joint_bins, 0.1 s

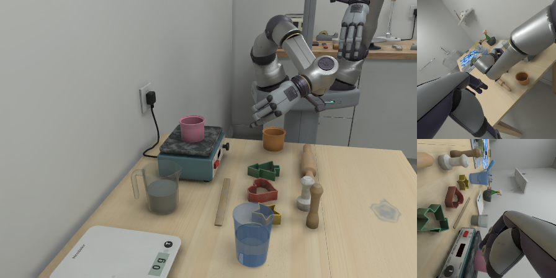R joints -8 63 67 -95 77 64, 698 -340 151, -25 -76 -60, 91 -40 13, 0, tips 25 49 90, 23 53 137, 6 37 99, -11 31 90. L joints -42 19 110 -44 35 44, 464 -10 302, 0 0 -100, -91 42 0, 106, tips 17 12 136, 28 -115 137, 5 -116 138, -18 -116 134. Camera 1600 -468 514, -91 0 -42, 1 100 -2

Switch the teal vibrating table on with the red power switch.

131 128 130 125 121 121 0 128 128 128 128 128 128 128 128 128 128 128 128 128 128 128 128 128 128 255 128 128 128 128 128 128 128 128 128 128 128 128
